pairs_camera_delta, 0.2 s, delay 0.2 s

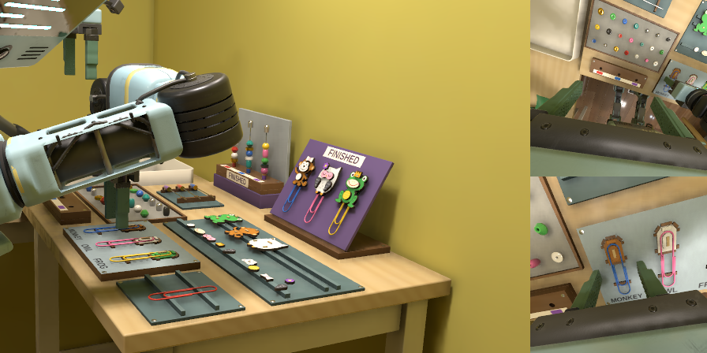R -262 71 1176, -5 98 21, 48 20 -85, 57. L -367 -209 1324, -5 98 20, 57 19 -80, 110. Base. Camera 346, 5 -98 -20

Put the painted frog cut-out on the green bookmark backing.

R: position x=+69 y=-12 z=+37 rotation rx=-0.1 ry=+0.0 rz=+0.0 | L: position x=+0 y=+0 z=+0 | base forward=+0 left=+0 turn_left=+0.0
